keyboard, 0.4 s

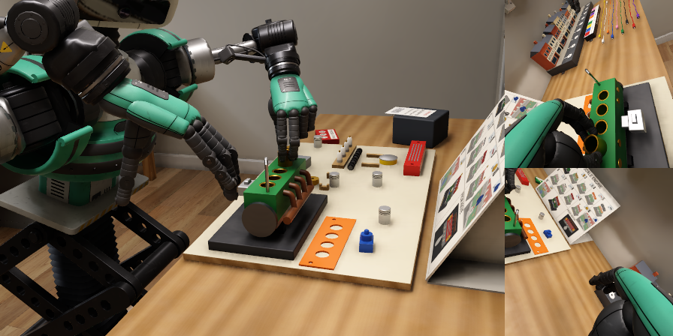R -99 229 582, 1 100 0, 99 -1 16, 96, tips 15 -12 123, 21 106 124, 4 106 125, -13 107 122, -28 104 102. L 42 316 970, -1 100 0, -17 0 99, 19, tips 16 -30 124, 24 -64 125, 7 -64 126, -10 -43 56, -22 -41 51. Base. Camera 1256, -2 34 94, 100 6 0

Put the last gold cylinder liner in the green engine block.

L> f9 x15
